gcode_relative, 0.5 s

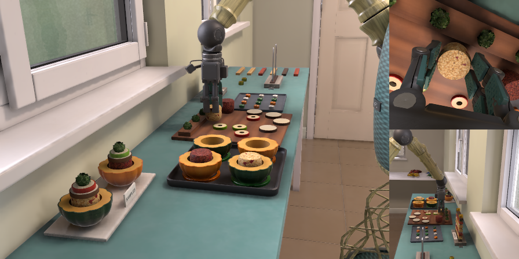R 679 -125 73, 0 0 -100, -12 -99 0, 51. Camera 571 1182 431, 12 -94 -32, -99 -12 -4

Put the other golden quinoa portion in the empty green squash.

G91 G1 X-5.8 Y87.6 Z45.6 A0.0 B0.0 C0.0 S50.1
